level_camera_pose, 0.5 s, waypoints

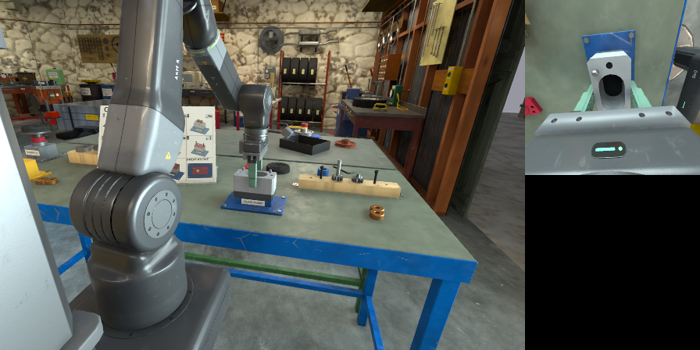R -14 284 713, 0 100 0, -20 0 -98, 58. Base. Camera 367, 1 36 93, 100 -2 0
R497571428500600500480500402058 B500500500

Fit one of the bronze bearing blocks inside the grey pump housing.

R497571428500600500480500402072
